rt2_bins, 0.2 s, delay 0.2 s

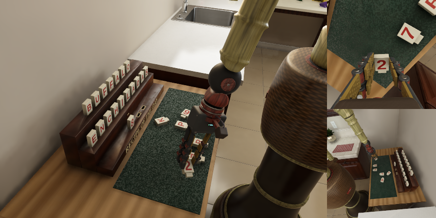R 287 497 79, 12 23 -97, -59 -77 -26, 33. Camera 76 970 645, 45 -67 -60, -81 -59 5

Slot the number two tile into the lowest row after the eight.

0 143 118 134 137 112 144 207
